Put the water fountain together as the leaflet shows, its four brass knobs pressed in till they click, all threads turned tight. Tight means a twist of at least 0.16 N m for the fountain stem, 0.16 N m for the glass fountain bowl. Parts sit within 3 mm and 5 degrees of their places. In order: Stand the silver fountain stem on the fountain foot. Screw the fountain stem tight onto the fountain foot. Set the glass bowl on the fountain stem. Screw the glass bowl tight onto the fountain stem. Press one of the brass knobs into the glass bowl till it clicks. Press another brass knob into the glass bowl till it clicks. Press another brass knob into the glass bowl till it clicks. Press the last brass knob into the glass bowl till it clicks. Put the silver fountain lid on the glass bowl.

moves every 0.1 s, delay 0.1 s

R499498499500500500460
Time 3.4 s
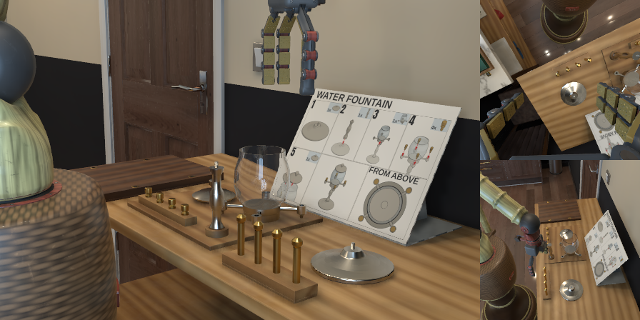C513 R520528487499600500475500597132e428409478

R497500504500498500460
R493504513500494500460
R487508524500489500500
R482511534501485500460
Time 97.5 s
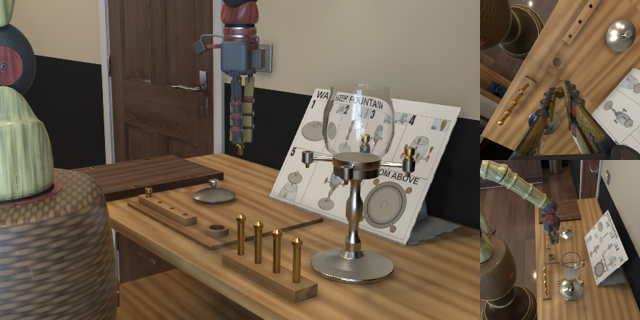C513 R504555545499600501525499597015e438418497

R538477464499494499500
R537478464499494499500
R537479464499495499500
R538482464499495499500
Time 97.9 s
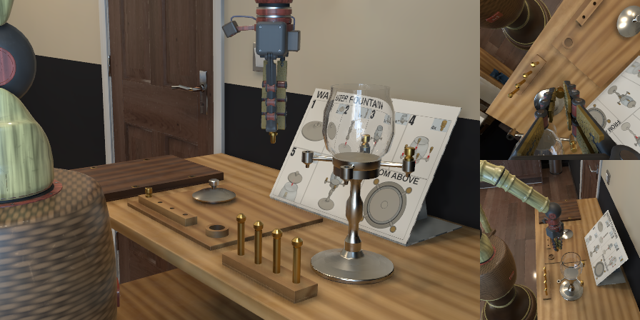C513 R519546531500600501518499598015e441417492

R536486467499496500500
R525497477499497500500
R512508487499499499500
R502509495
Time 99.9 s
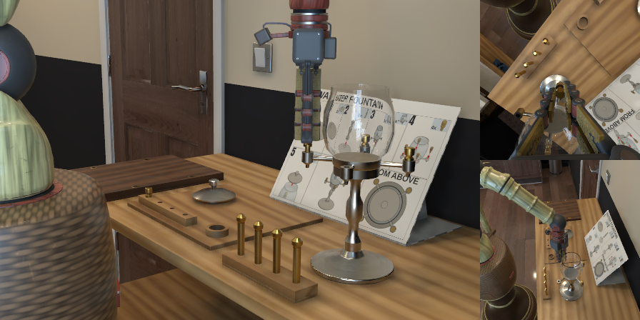C513 R530551521500600500514500599015e449420491

R499504499
R499504498
R499504498
R498504498
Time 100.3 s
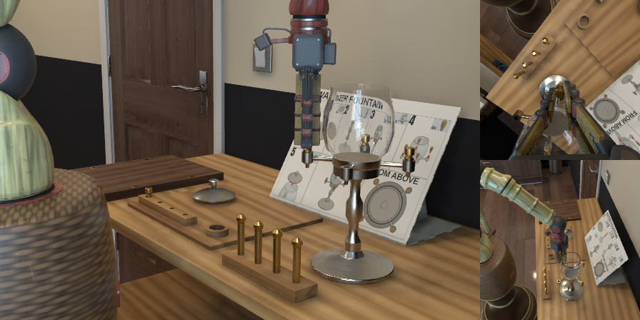C513 R530553521500600500514500599015e450420491

R497507498
R497509498
R497511498
R496513498
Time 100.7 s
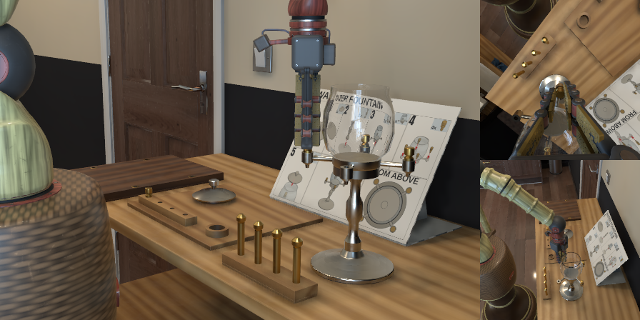C513 R530553521501600500514500599015e451420491

R495515497
R495517497
R494518497
R499498499500500500500
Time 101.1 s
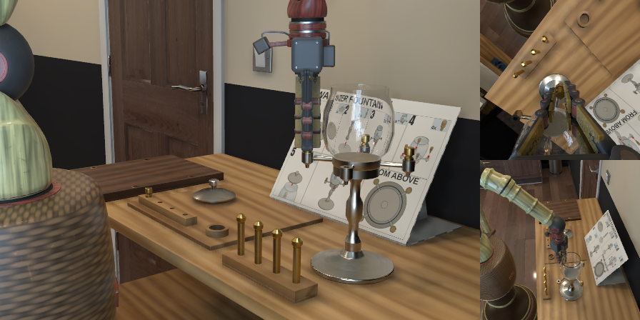C513 R530554521502600500513499599014e451421491

R498497499500500501500
hold
hold
hold
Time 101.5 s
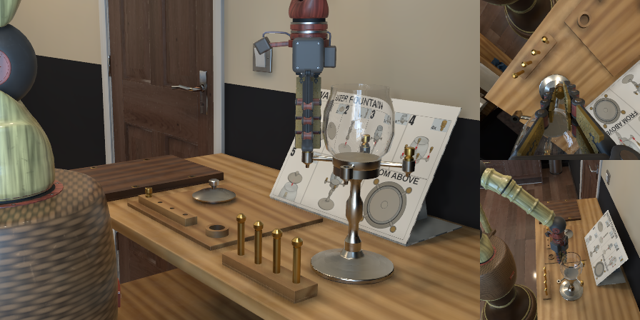C513 R530554521501600500513500599014e450421491

hold
R499498499
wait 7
R499498499500500500510
R499499499500500500508
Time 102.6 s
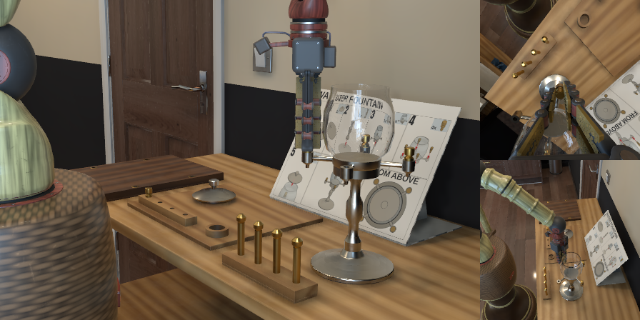C513 R530554521501600500513500599014e451421491

hold
hold
R500498498500500500512
R498491499500500501500
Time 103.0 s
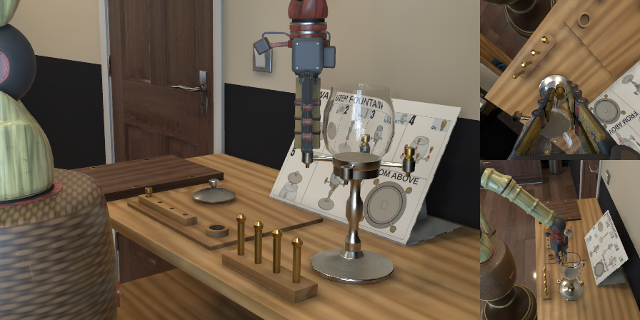C513 R530554521501600500513500599022e451421491

R495480501
R485480511500498501500
R470493525500495500500
R460507535500492500500
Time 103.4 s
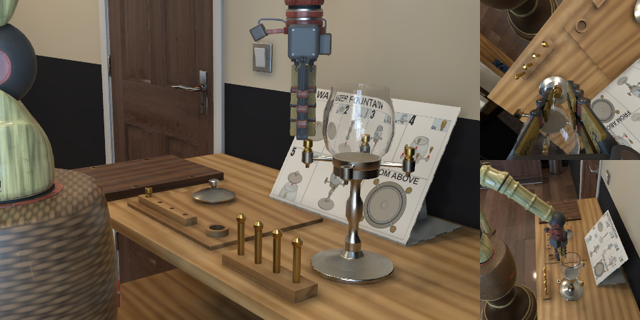C513 R527549524500600500512500599031e447419491

R458511538500490500500
R460512538501489501500
R460513538501489501500
R459515537501489501500
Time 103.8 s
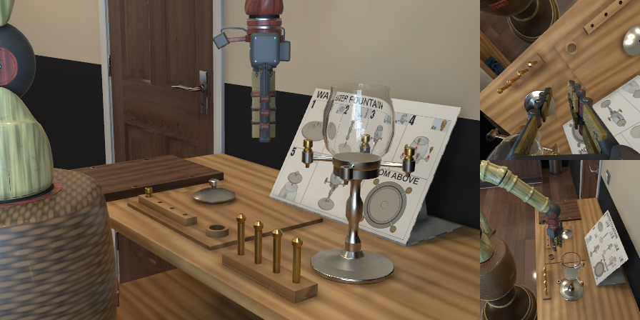C513 R508554542500600499496501600032e440418497

R458515537501489500500
R459515537501488500500
R459515537501488501500
R460516537501489501500
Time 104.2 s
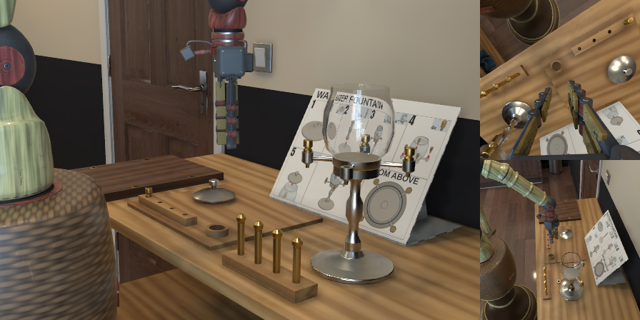C513 R491561558501600499479501598032e437420504

R460516538501489501500
R460516538501489501500
R459517537501489501500
R459518536501488501500
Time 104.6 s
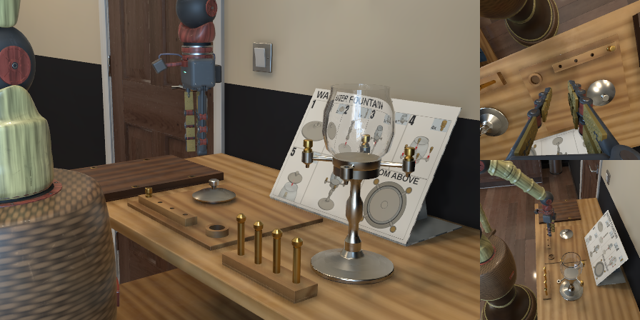C513 R477567572500600499466501594032e435422511

R460519536501488501500
R461519536501489501500
R461520537502489500500
R461521536502489500500
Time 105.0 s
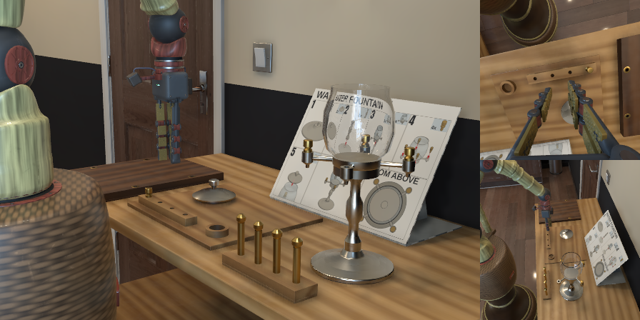C513 R461576587500600499452501587032e432427522

R462523534501489501500
R471523526501491501500
R484523515
R494516505
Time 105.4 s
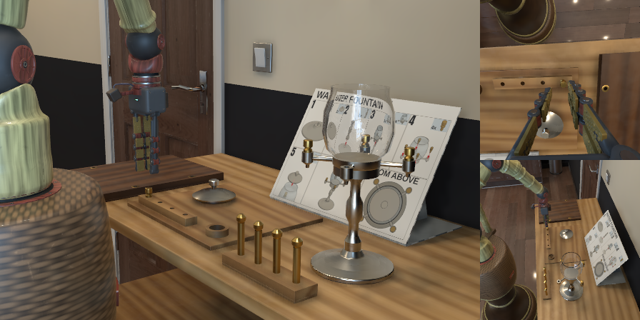C513 R447587601500600499440501580032e428435537

hold
hold
R499498499
hold
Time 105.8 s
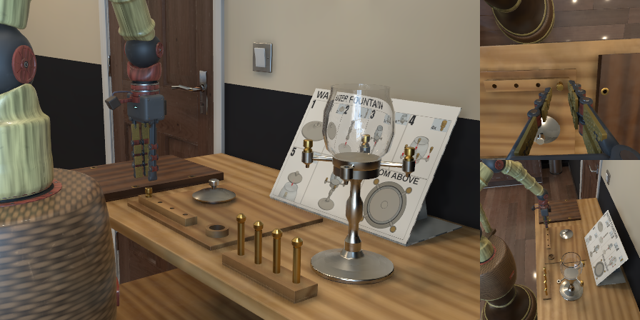C513 R447589601500600500440500580032e428436538

hold
R499509499
R500518498500500500468
R500522498
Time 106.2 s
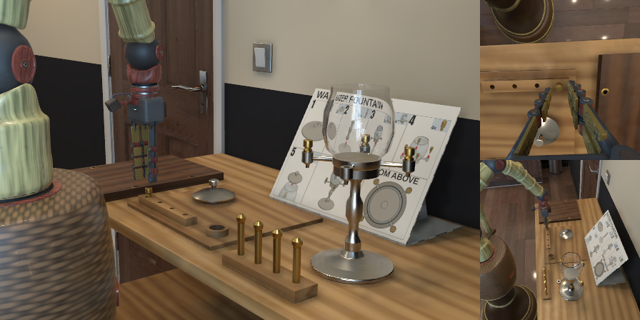C513 R447593601500600500440500580032e429439540

R500517500
R499509498
hold
R499497499
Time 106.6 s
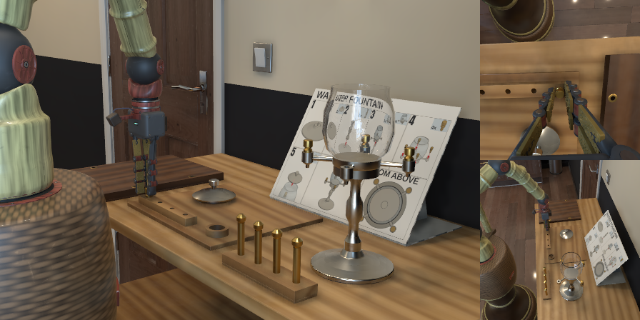C513 R447598601500600500440500580016e429442543

hold
hold
R500487499
R501475497500499500500
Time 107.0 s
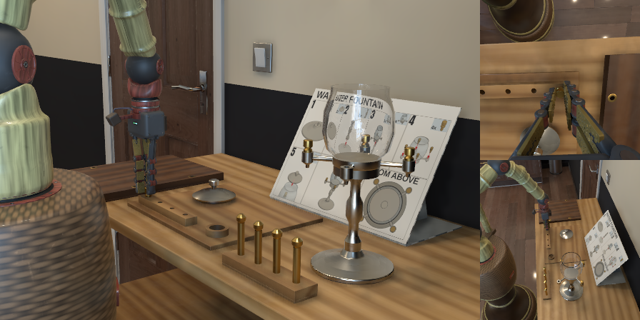C513 R447598601500600500440500580015e429442543

R509464488500497500500
R519462477500494500500
R528463470500493500500
R531468465499492500500
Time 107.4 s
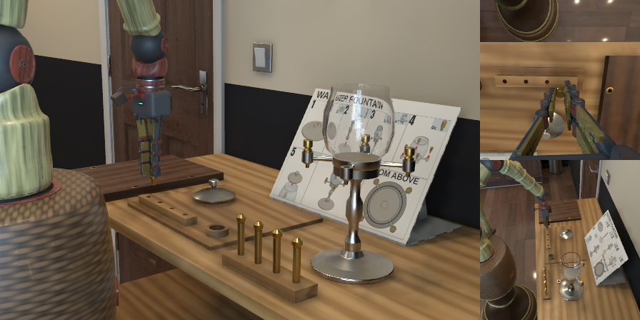C513 R454582594499600501434499576014e430431530

R532473462499492499500
R532476461499492499500
R531476459499493499500
R531476458499493499500
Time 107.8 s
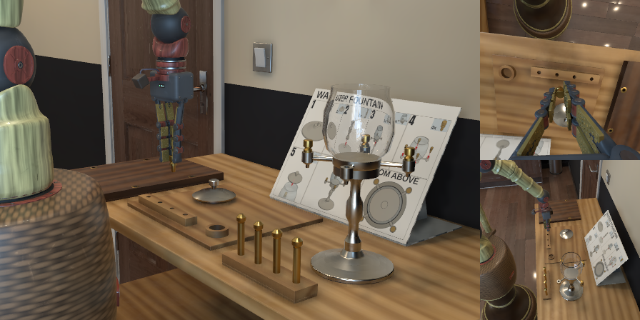C513 R467572578499600501427499568014e432424516

R530476457499492499500
R530477457499492499500
R529477457499492499500
R529477457499492499500
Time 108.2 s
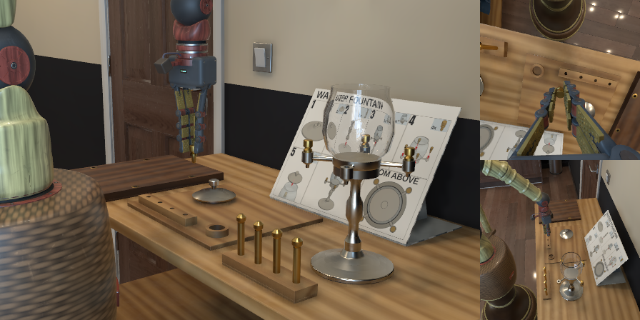C513 R480563561500600501419499559014e432419503

R528477456499492499500
R528476456498492500500
R528477456498493500500
R529477457499493499500
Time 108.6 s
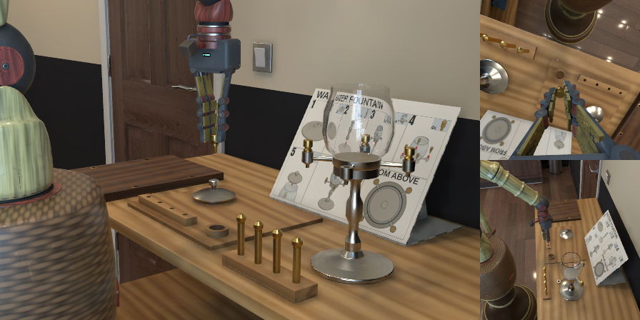C513 R491554543499600501413499550014e430415493

R529478456499492499500
R530477456499492499500
R530478456499492499500
R531479457499492499500
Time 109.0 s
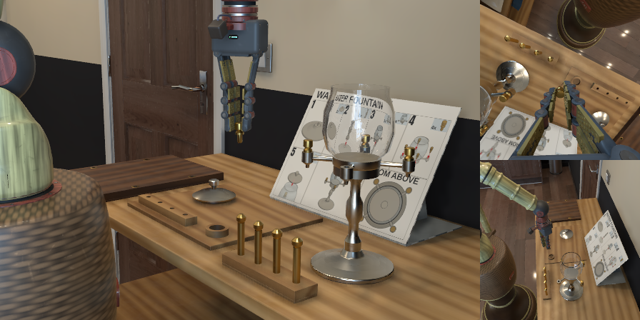C513 R503545526499600501408499540014e428413486

R533481458498492499500
R535483458498492500500
R537485459499492500500
R540488461499493499500
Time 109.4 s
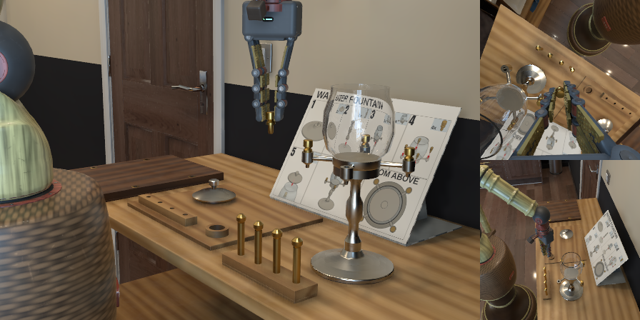C513 R516539511499600501405499530014e431413483

R542493463499493499500
R544499466499492499500
R545508471499492499500
R543515477499494499500
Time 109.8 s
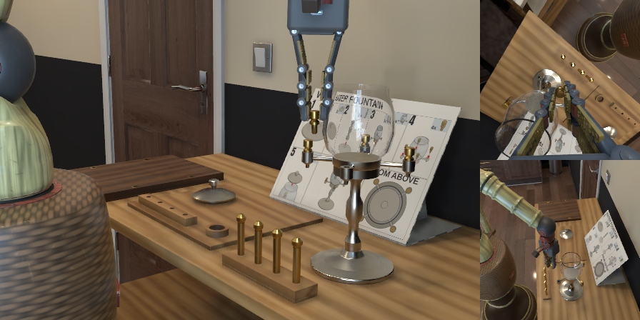C513 R533537497499600501402499520014e441415482

R528520486499496499500
R512520493
R501512498
hold
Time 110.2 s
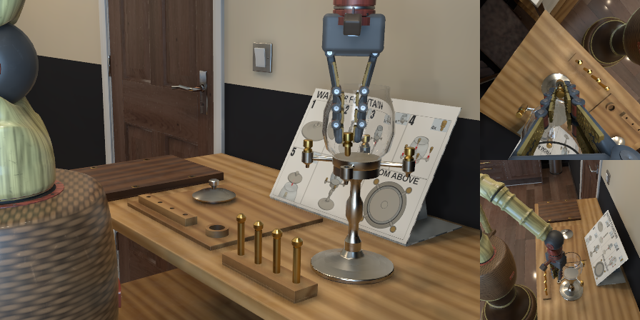C513 R543546492499600500401499515014e454420481

R499499500
hold
hold
hold
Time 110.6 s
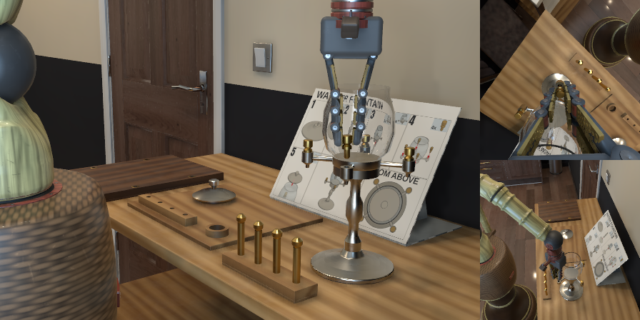C513 R543546492500600500401500515014e454420481

R499500500
R499502499
R500504499
R500504499
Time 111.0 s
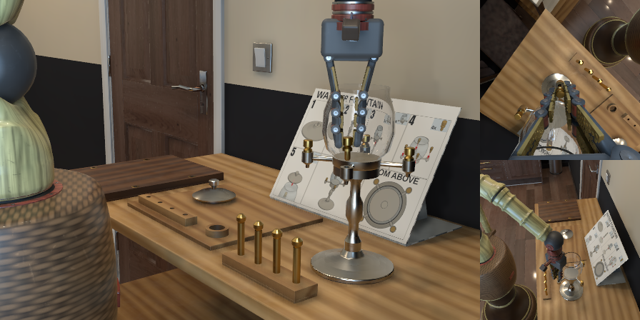C513 R543547492500600500401500515014e455421481

R500504499
R499504499
R499504499
R499504500
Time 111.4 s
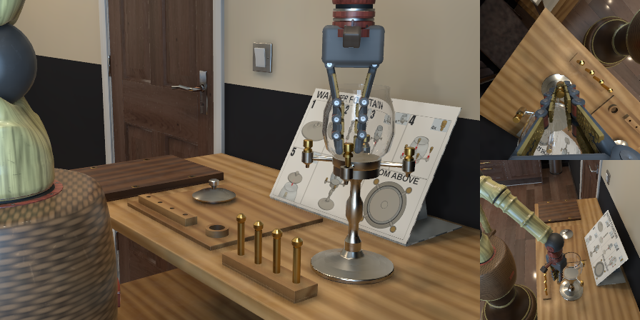C513 R544549492500600500401500515014e456421482

R499505500
R499507500
R499509499
R499511499
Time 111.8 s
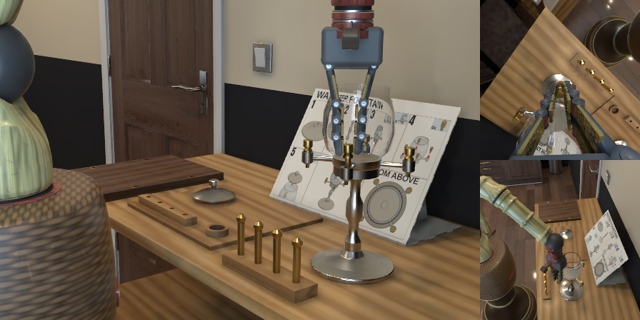C513 R544550493500600500401500515014e457422482

R498513499
R497515498
R496517498
R500499498
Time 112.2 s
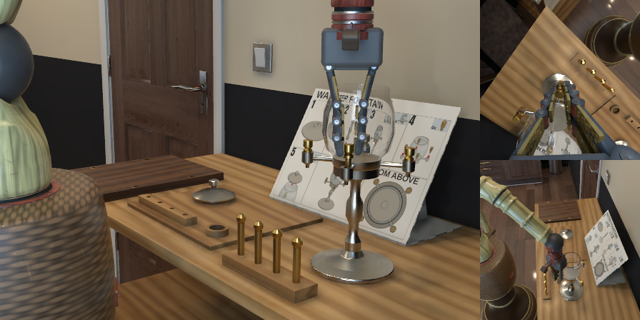C513 R544550493501600500401501515014e457422482

R501497499500500501500
hold
hold
hold
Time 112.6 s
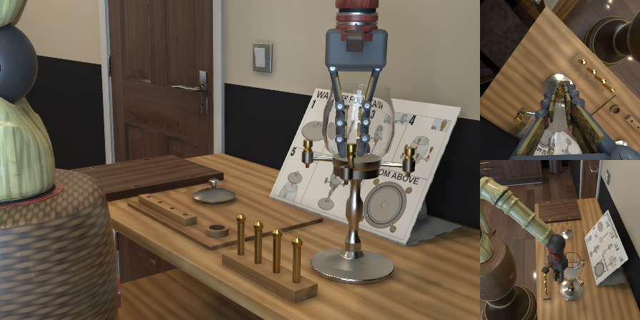C513 R545550493500600500401500515014e457422482

hold
R498496499
R498495499
R496495499
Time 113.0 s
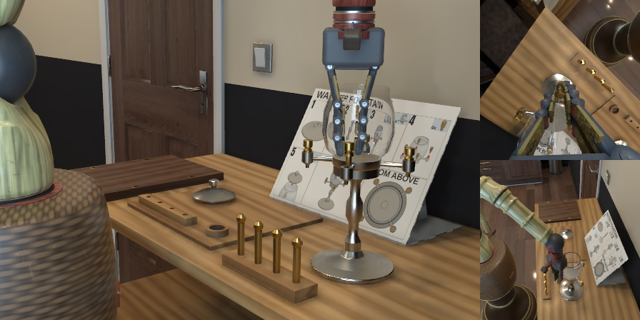C513 R544549493500600500401500515014e456421482

R495497500
R495498500
hold
hold
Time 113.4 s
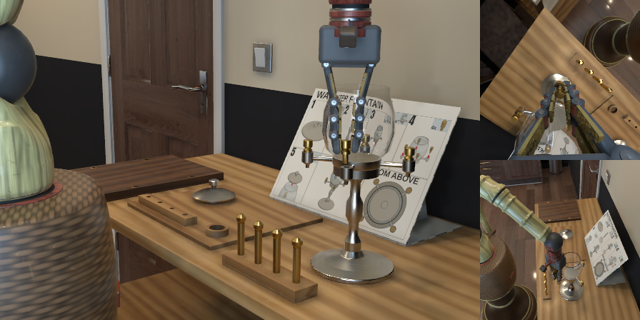C513 R542549493500600500401500515014e455421482

hold
R501499499
R502500499
R502501500
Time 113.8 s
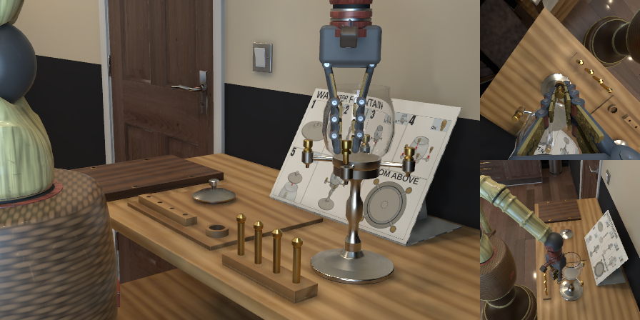C513 R543549493500600500401500515014e456421482

R500502500
hold
hold
hold
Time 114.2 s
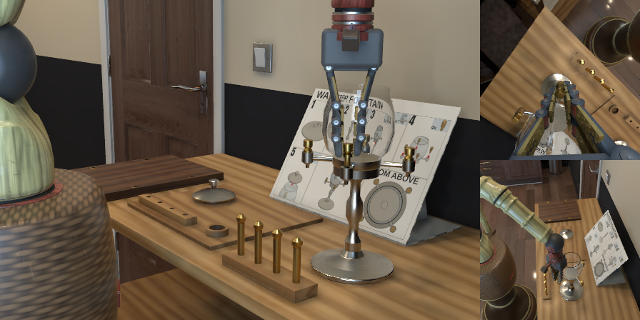C513 R543550493500600500401500515014e456422482

hold
hold
R499500499
R498501499
R498503499
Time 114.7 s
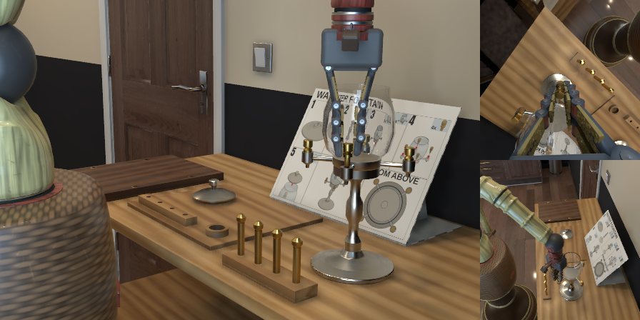C513 R543551493500600500401500515014e456422482

R499503499
R499504499
R499504499
R499504499
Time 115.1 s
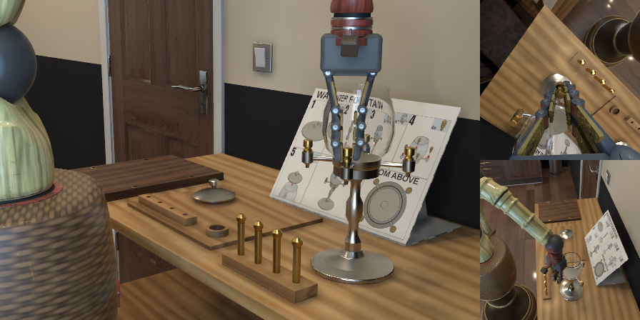C513 R543553493500600500401500515014e457422482

R499504499
R498504499
R498504499
R497505499
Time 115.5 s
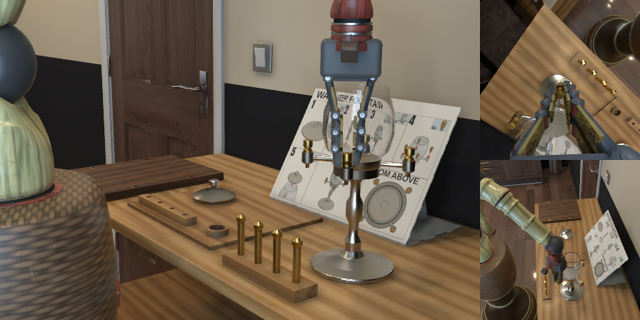C513 R543554493500600500401500515014e458423482

R497508499
R496510499
R496512499
R495514499
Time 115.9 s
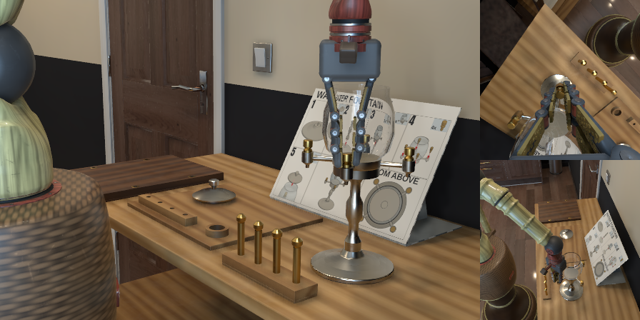C513 R543555493501600500401501515014e458423482

R494516499
R500499500500500500500
R499499500500500501500
hold
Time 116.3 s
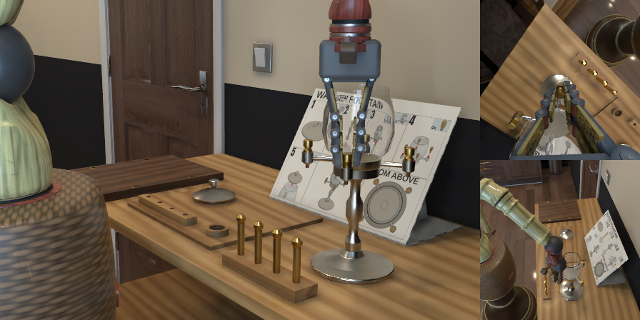C513 R543555493501600500401501515014e458423482

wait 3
R498499500500500500510
R498499500500500501508
hold
hold
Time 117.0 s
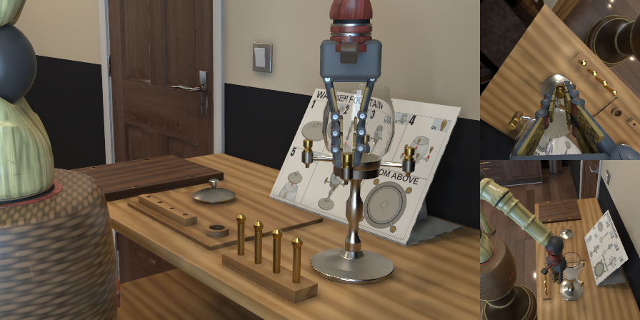C513 R543555493500600500401500515014e458423482

hold
R499498499
R499497499500500500518
R499488499
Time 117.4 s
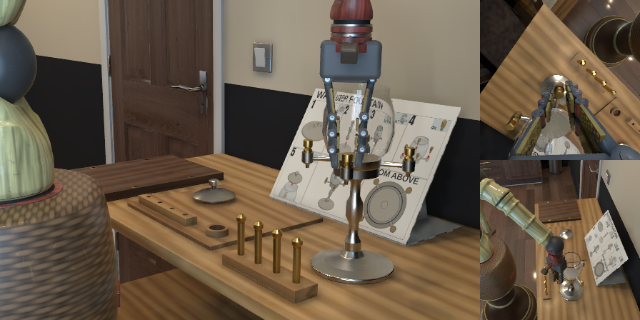C513 R543555493500600500401500515022e458423482

R497477499
R482470501
R464470504
R454480516
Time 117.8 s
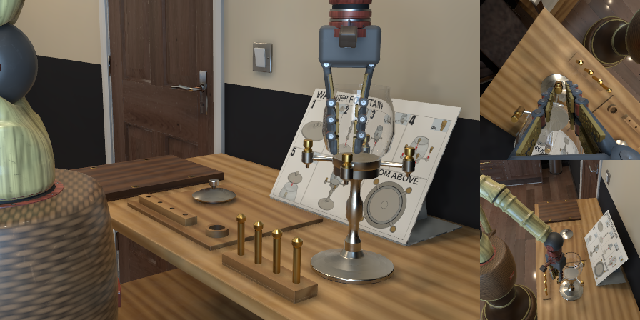C513 R541548493500600500401500515023e453420482

R455493529
R462506541
R470512547501500501500
R474515550
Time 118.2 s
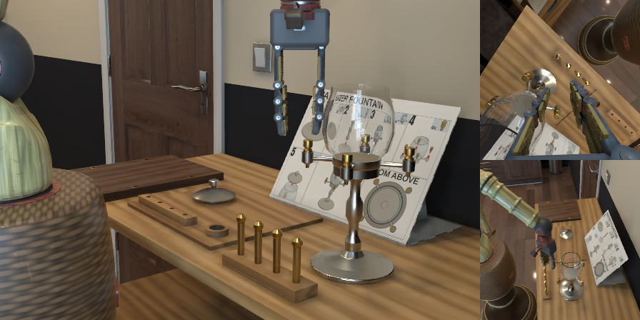C513 R523543504501600499401501515040e438415483

R476515551
R477515552
R479515552
R480516552
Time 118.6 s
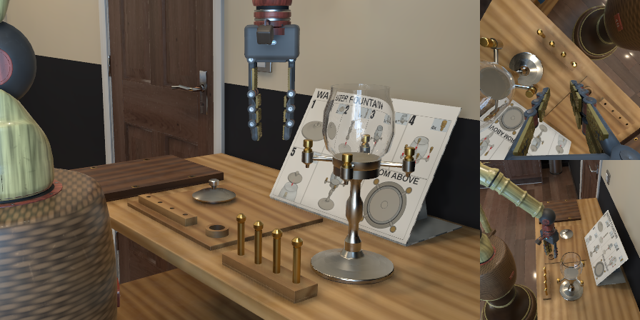C513 R512551528500600499401500515040e438417491

R481517552
R481517552
R482517553
R482517553
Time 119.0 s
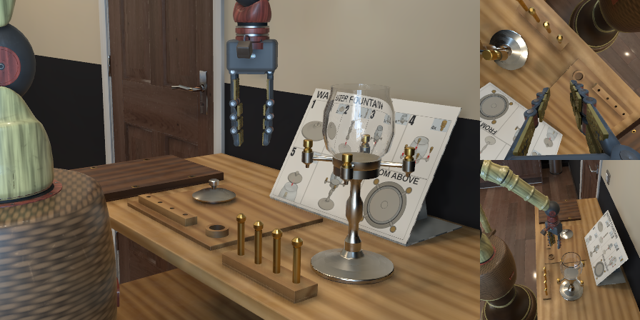C513 R506557546500600499401500515040e441419499

R482517553
R482517552
R482517553
R482518552
